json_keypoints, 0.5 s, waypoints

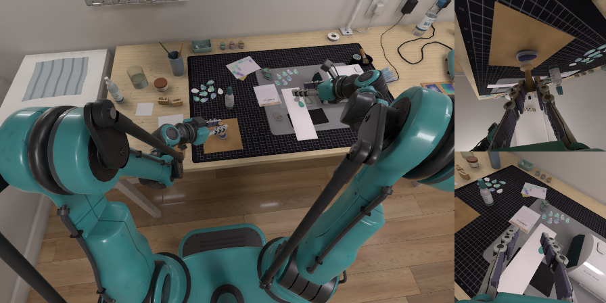R 601 -357 904, 66 34 -67, 45 -89 0, 49. L 524 -40 834, 51 -64 -57, 79 62 0, 20. Camera 39 -9 1513, 48 -6 -88, -12 -99 0
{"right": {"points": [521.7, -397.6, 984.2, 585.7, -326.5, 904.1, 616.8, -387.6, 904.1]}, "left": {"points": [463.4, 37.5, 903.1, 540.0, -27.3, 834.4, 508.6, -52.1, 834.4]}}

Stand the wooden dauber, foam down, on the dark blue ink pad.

{"right": {"points": [521.6, -397.6, 984.2, 585.6, -326.4, 904.1, 616.8, -387.4, 904.2]}, "left": {"points": [467.2, 33.7, 889.1, 535.5, -37.7, 820.3, 519.8, -50.0, 820.3]}}
